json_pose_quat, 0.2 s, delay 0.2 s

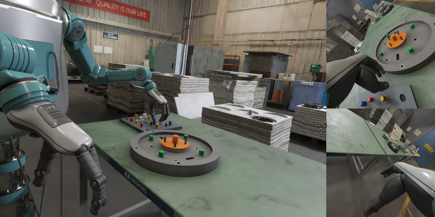R 473 -206 137, 0 0 -100, 100 0 0, 96, tips 15 -12 123, 21 106 124, 4 106 125. L 370 459 85, 0 0 -100, -99 12 0, 24, tips 15 -27 125, 23 -67 125, 7 -67 126. Base. Camera 694 -434 342, -31 93 -21, 94 34 9
{"right": {"position": [0.473, -0.206, 0.137], "rotation": [0.000, -0.707, -0.707, 0.000], "gripper": 0.096, "thumb": [0.015, -0.012, 0.123], "index": [0.021, 0.106, 0.124], "middle": [0.004, 0.106, 0.125]}, "left": {"position": [0.370, 0.459, 0.085], "rotation": [0.000, -0.664, 0.748, -0.001], "gripper": 0.024, "thumb": [0.015, -0.027, 0.125], "index": [0.023, -0.067, 0.125], "middle": [0.007, -0.067, 0.126]}, "base": [0.000, 0.000, 0.000]}

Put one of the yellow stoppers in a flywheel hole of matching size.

{"right": {"position": [0.474, -0.206, 0.137]}, "left": {"position": [0.352, 0.513, 0.059], "rotation": [-0.001, -0.714, 0.700, -0.001], "gripper": 0.025, "middle": [0.007, -0.067, 0.125]}}
